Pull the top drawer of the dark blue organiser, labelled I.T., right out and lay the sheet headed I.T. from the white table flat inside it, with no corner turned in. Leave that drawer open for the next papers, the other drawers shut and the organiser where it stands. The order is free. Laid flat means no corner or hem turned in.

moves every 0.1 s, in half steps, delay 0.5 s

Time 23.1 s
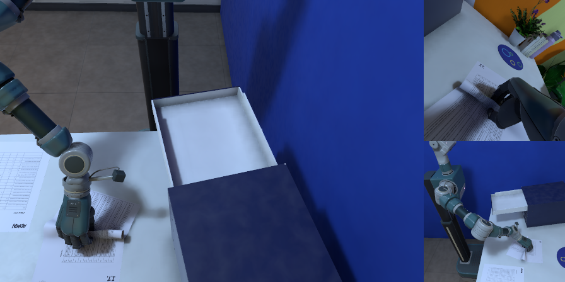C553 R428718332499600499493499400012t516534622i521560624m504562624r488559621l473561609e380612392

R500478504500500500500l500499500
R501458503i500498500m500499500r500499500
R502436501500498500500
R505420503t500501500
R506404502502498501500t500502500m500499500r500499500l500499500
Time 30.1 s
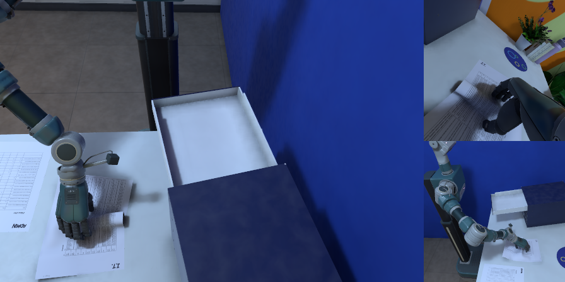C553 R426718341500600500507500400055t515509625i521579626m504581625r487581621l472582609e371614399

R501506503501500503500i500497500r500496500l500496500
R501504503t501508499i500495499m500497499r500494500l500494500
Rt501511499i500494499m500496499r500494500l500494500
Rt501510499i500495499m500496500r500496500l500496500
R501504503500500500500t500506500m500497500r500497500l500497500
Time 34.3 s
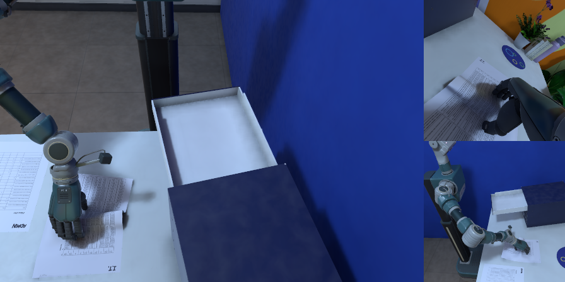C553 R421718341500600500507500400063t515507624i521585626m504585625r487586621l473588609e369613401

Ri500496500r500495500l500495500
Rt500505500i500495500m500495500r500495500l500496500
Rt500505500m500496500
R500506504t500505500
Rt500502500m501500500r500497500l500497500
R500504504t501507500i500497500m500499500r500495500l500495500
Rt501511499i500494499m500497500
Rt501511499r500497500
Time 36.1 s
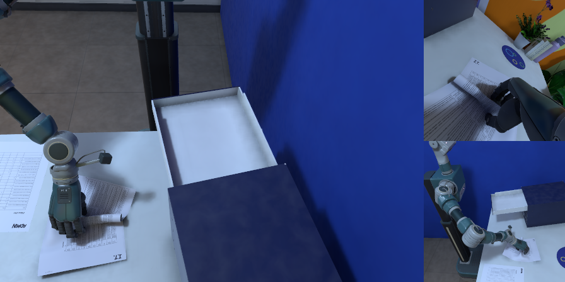C553 R422718341500600500507500400035t516522623i521570624m504575625r487568621l473571609e368613401

R500496504
R500486507t500499500
R507478504i500499500m500498500l500499500
R517476504
R531480503
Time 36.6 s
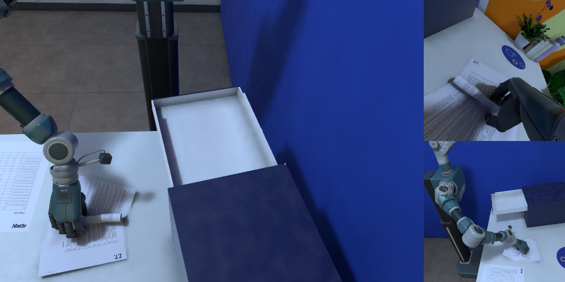C553 R422718341500600500507500400035t515522624i521571625m504574625r487567621l473569609e369613401

R546488506t500495500i500508500m500506500r500512500l500512500
R549494505
R533498504
hold
hold
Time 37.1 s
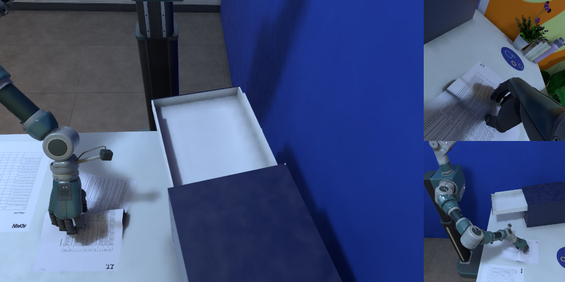C553 R423714342500600500507500400034t515521624i521569625m504571625r487566621l472567609e367613403

R501498503
R507502507500508500500
R511508512500518500500
R515514514500520500500
R510516511500516500500
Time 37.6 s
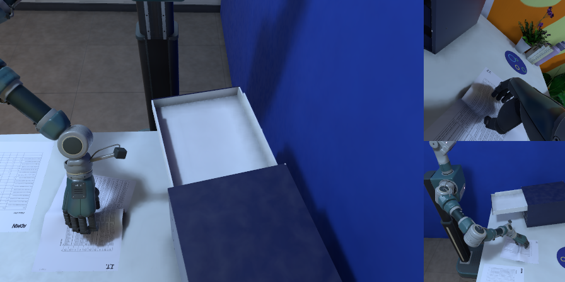C553 R431713342500600500507500400046t515516624i521577625m504577625r487577621l472579609e370615400

R506516506
R502518504
R502514501
R502510501
R501508503
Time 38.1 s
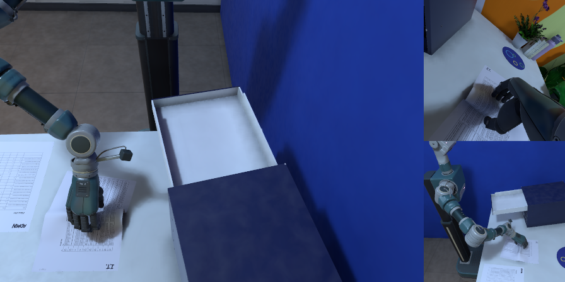C553 R433715344500600500496500400046t515516624i521577625m504577625r487578621l472579609e372617400

Rt500501500m501501501
R501506503
R501504503
R502504504502500501500t500502500
Rm500502501
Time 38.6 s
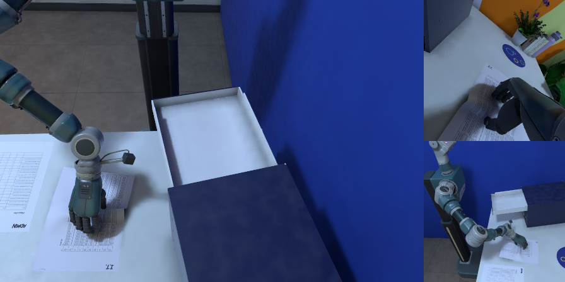C553 R433718345500600500494500400047t515515624i521577625m504577625r487578621l472579609e374620400

hold
R501504506500500500500
hold
Ri500499500m500501501r500499500l500499500
Rt500506500i500494500m500494500r500493500l500494500
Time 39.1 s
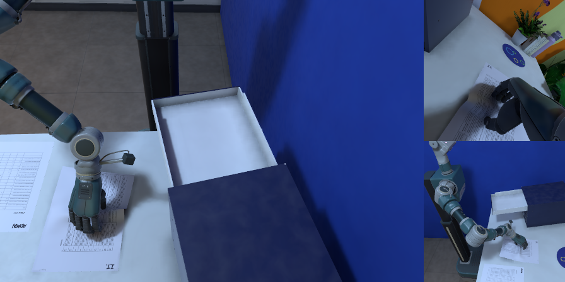C553 R433718344500600500494500400046t515516624i521577625m504576625r487578621l472579609e374620399

Rt500512500i500488500m500489500r500488500l500488500
R502506504i500488500m500489500r500488500l500488500
R501506503t500511500i500488500m500489500r500488500l500488500
Rt500510500i500495500r500495500l500495500
R501504503i500495500r500495500l500496500
Rt500502499i500499500m500501500r500495500l500496500
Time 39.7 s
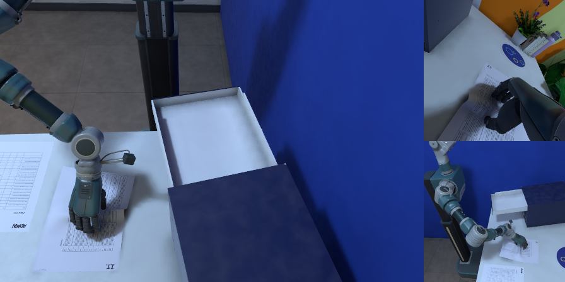C553 R433718345500600500494500400043t515518624i521576625m504576625r487576621l472577609e374620399

R500506504t500507498i500495499m500498500r500492500l500494500
Rt501512496i500493498m500496499l501495500
R500504504t501514496i500493498
Rt500510497
hold
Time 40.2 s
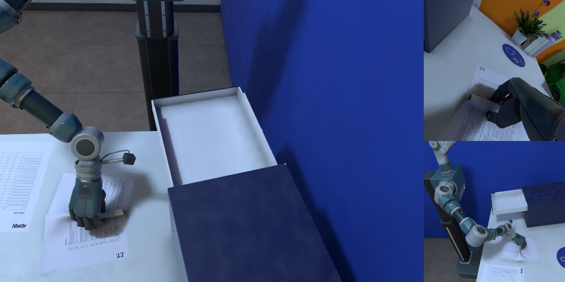C553 R433718345500600500494500400018t515529625i521561625m504562625r487562622l472563609e374620399

hold
Rm500498500l500499500
R501506506
Rr501498500
Rt499507498i500496499
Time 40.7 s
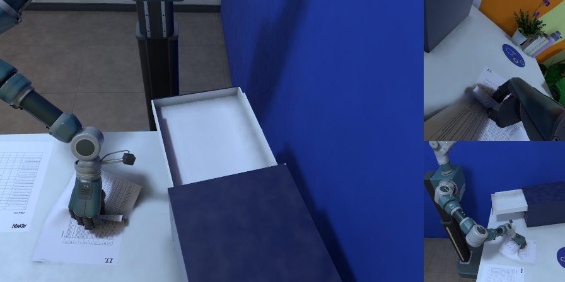C553 R433718344500600500494500400007t517535623i521556624m504559624r487555622l473556609e374620399

hold
hold
Rl500499500
Rm500498499
R501504506r500498499
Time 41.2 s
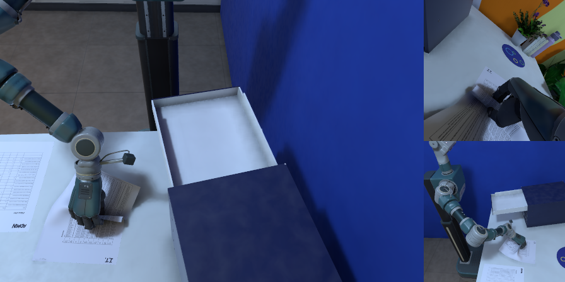C553 R433718344500600500494500400005t517536623i521555624m504558624r487554622l473555609e374620399

Ri499496499
Rm500499500
Ri500496499
hold
Rt500506499
hold
Rt499505499r500498500l500499500
R501506506t499503499i500497499
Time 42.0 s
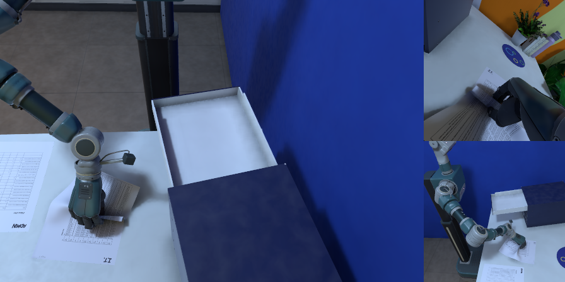C553 R433718344500600500494500400003t516537623i520555624m504556624r487553622l473554609e374620399

Rt499501500i500498500
Rt499500500i500499500m500501501
Rt499499500
Rl500499500
Rt499500500
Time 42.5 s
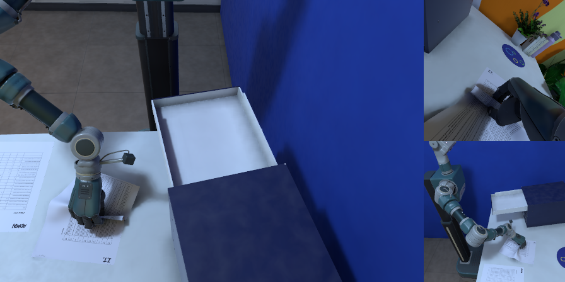C553 R433718344500600500494500400003t517538623i521554625m504556624r487553622l473554609e374620399

Rt499500500i500501500r500499500
hold
Ri500501501
hold
hold
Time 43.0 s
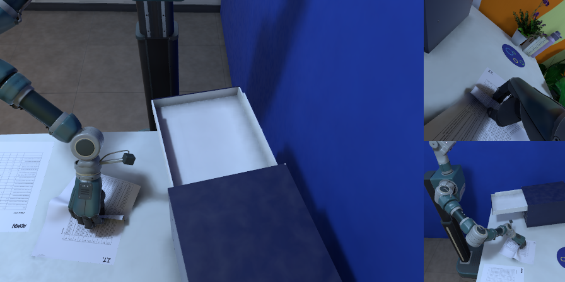C553 R433718344500600500494500400005t516535624i521554625m504557625r487552622l473553609e374620399

R501498506
R501488506
R501468506
R501448503
R501428503499498502500
R501414506
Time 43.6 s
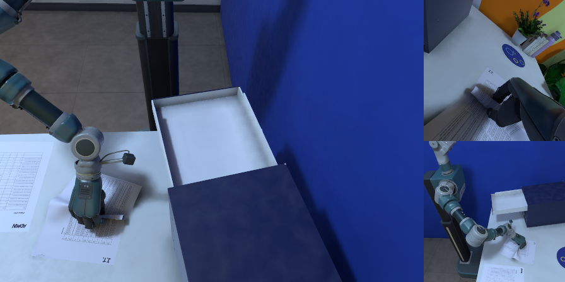C553 R433718344500600500494500400006t516534624i521555625m504557625r487552622l473552609e374620399

R501400506501496503500
R500394507501496503500
R502390508500494504500
R502390511498494506500e477438507
R504390512500492507500
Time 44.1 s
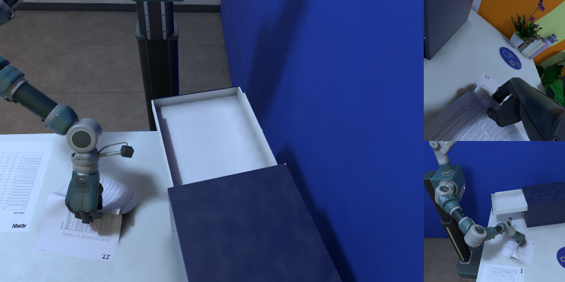C553 R433709345500600500494500400006t515535624i521555625m504557625r487551622l473552609e370615400

R509390513499492509500
R511390512498492511500
R518392513498492511500
R521394516500492512500
R529394518500492512500
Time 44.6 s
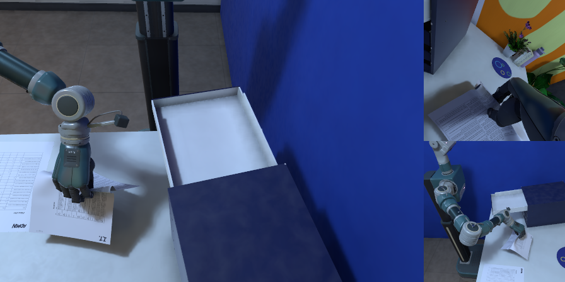C553 R433682346497600499498499400006t515535624i521555625m504557625r487551622l473552609e363600402

R537396521500492512500
R544400523498490511500
R554408527498490511500e537442476
R563414531501492510500
R573424534503492507500
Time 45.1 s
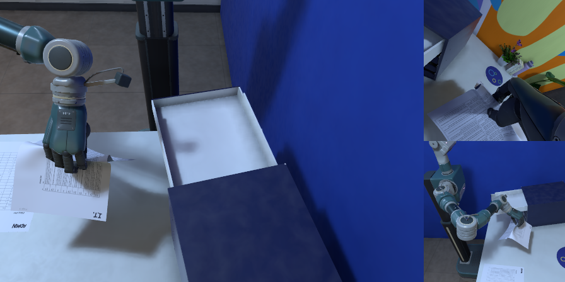C553 R435654349488599497505498400006t515535624i521555625m504557625r487551622l473552609e362587402

R581434537503492502500
R587446539503492499500
R592456542502494497500
R596468542503494495500
R598478543504494493500
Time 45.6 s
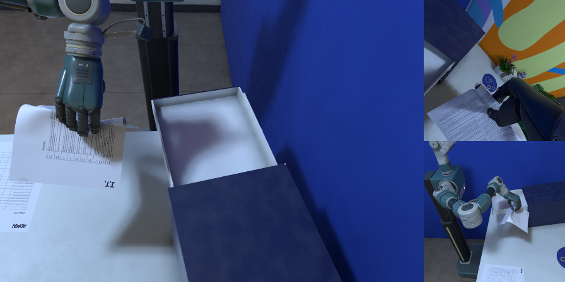C553 R446629354480598495513498401006t515535624i521555625m504557625r487551622l473552609e371573396

R601486543505494489500
R600492544506496487500
R598502543507496485500
R593510540505496484500
R580516534505494484500
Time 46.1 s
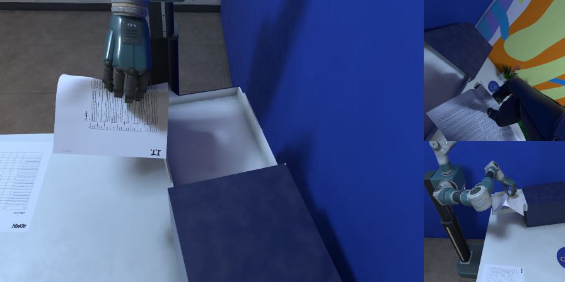C553 R469616364481598496519500402006t515535624i521555625m504557625r487551622l473552609e390564387

R563518528503494488500
R540516519503494492500
R523514512503496495500
R508508505
hold
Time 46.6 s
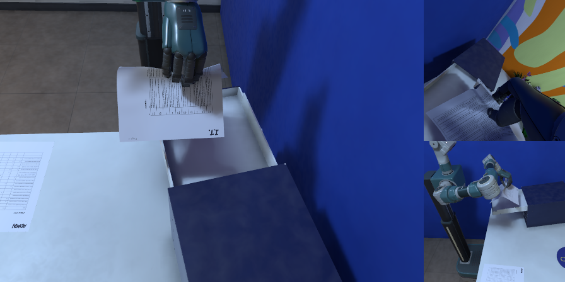C553 R494615375492600501523502403006t515535624i521555625m504557625r487551622l473552609e410563382

hold
hold
hold
R503500502
hold
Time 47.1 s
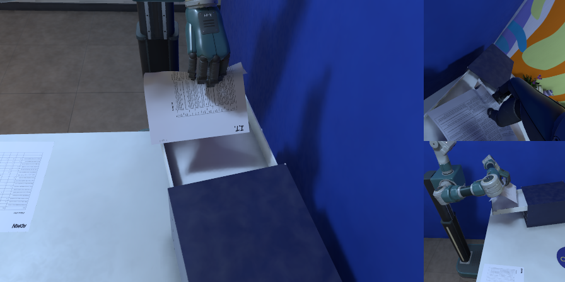C553 R504618379498600503527504404006t515535624i521555625m504557625r487551622l473552609e417566380

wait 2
R506510502498492499500
R513520501498484499500
R519534500498474499500
R524542499498468499500
R525554497499466497500
R521562497501472498500
R514568500500482500500
R509570501500490500500
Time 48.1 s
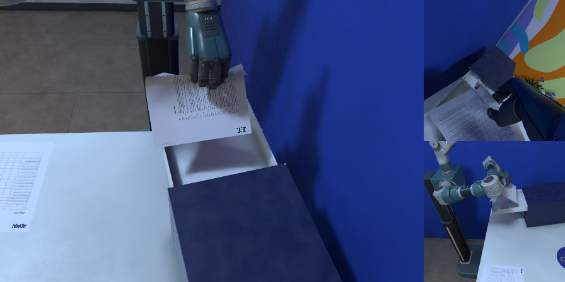C553 R505620379499600503530503405006t515535624i521555625m504557625r487551622l473552609e416568380

R505568503
R502564501
R502560501
R502558501
R504554498498500499500
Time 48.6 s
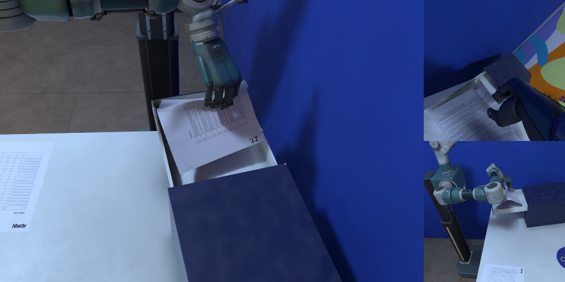C553 R510635378499600503554503416006t515535624i521555625m504557625r487551622l473552609e415577378

R505548492
R506542483
R508536479
R509532478
R508526479
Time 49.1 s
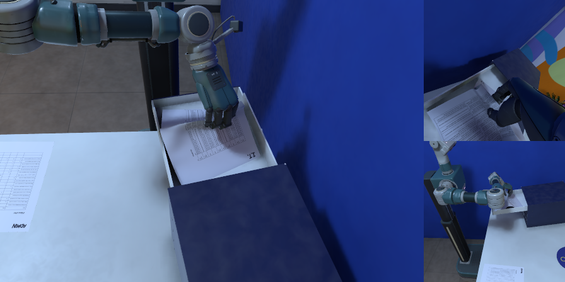C553 R510650378499600503556503417006t515535624i521555625m504557625r487551622l473552609e416587377

R505518484498502499500
R504512490
hold
R503500499
hold
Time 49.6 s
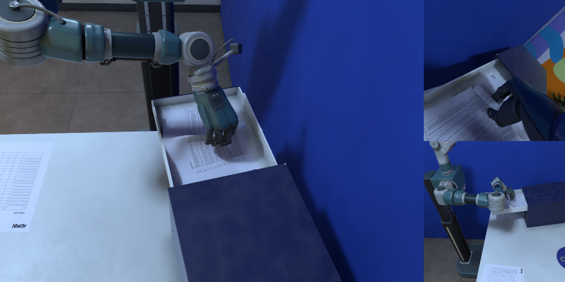C553 R512662373499600502556502417006t515535624i521555625m504557625r487551622l473552609e417594377

hold
Rt500500501
Rt500495501i500505501m500505501r500505501l499505501
Rt500483502i500519502m500519502r499520502l498517503
Rt500472500i500531500m500524501r500531501l499534500
Rt500474499i500524499m500525499r501531499
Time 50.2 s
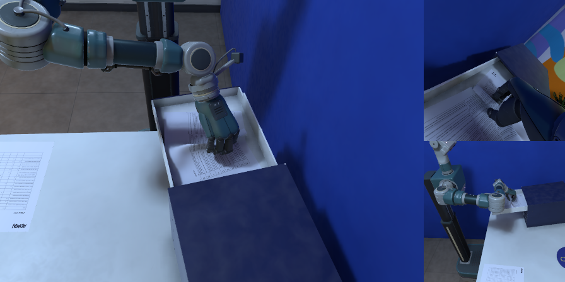C553 R513665371500600502556501417006t515535624i521555625m504557625r487551622l473552609e418596378

Ri500518498m500516499l500519497
Rm500510499r500511498l502510497
hold
hold
hold
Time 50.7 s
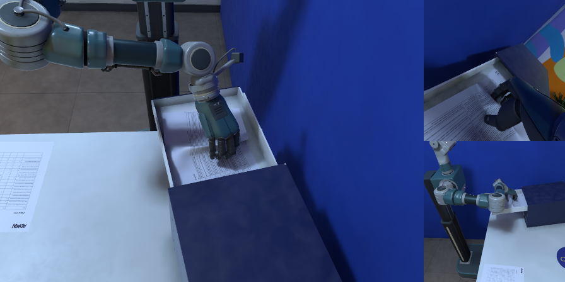C553 R513665370500600502556501417049t515514625i521579627m504577627r487576624l470578612e418595378

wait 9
R501494503
R501488503
R499472502
R496458502
R488440500
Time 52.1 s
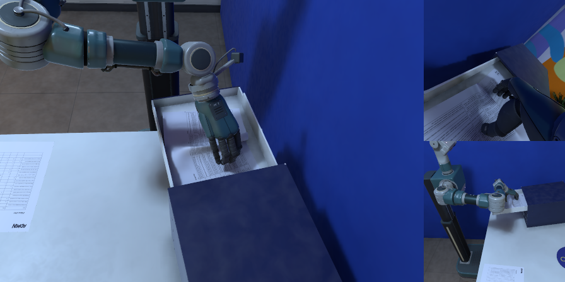C553 R512665370500600502556501417073t515503624i521591625m504591625r487591621l473591608e418595378

R478430498
R465424492
R456426491499498502500
R450430489
R446436487
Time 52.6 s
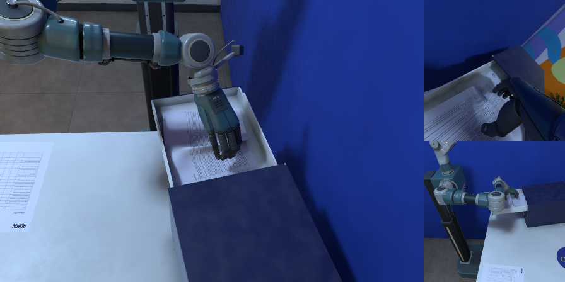C553 R512658370500600502555501417073t515503624i521591625m504591625r487591621l473591608e417592377

R451444488
R459456490
R473468495
R483480496
R493490500
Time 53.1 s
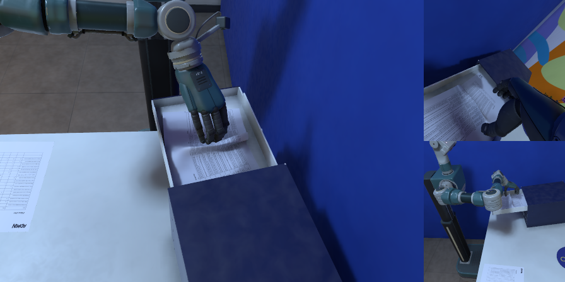C553 R502642368499600501556501417073t515503624i521591625m504591625r487591621l473591608e406581379

hold
hold
hold
hold
hold
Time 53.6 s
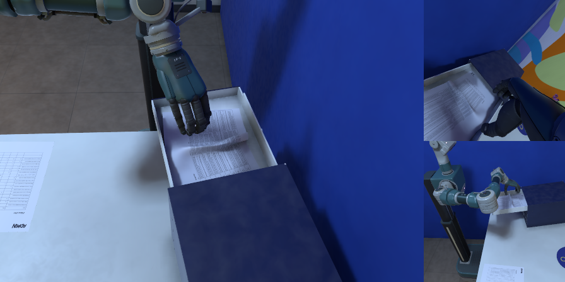C553 R492631365499600501556501417073t515503624i521591625m504591625r487591621l473591608e395575382

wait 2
R513506506500504500500t500506500i500496500m500496500r500496500l500496501
R527512513500508500500t500512500i500490500m500491500r500490500l500490501
R551520520500516500500t500514500i500488500m500488500r500488500l499489500
R568526527500522500500t500512500i500488500m500488500r500488500
R581532530497524501500t500502500i500498500m500499500r500494500
R582534531497526501500t501514498i500492499m500497499r500495500l500497500
R579538531498524499500t500501500i500496500m500495500r500497500l500496500
R572544529500522500500t500502500m500495500r500497500
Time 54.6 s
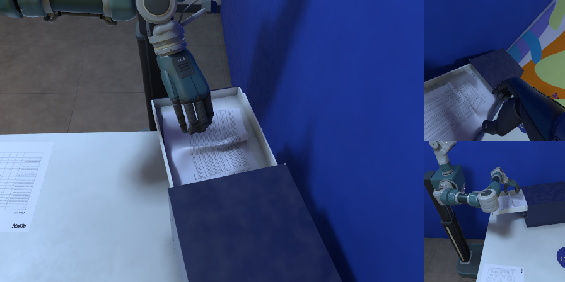C553 R495632366499600501553501415058t515511624i521584625m504585625r487585621l473583610e398575382

R554554520500518500500t500500501i500499500m500499500l500499500
R535560513498512499500t501517497i500492499m500498499
R515564507t500499500i499500500m500499500
R504562505i500502500
R499554502500500500500
